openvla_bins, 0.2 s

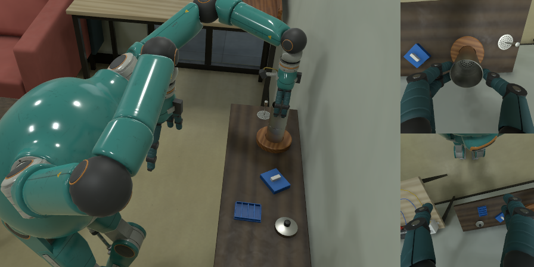R -86 21 952, -3 74 67, 31 -63 71, 126, tips 0 -75 146, 12 74 147, -12 74 147. L 257 -86 1302, -3 75 67, 22 -65 73, 51, tips 0 34 145, 12 -34 146, -12 -34 146. Base. Camera 950, 3 -74 -67

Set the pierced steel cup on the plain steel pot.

128 128 128 128 128 128 255 128 128 128 128 128 128 128 128 128 128 130 129 128 128 128 73 128 128 128 128 128 128 128 128 128 128 128 128
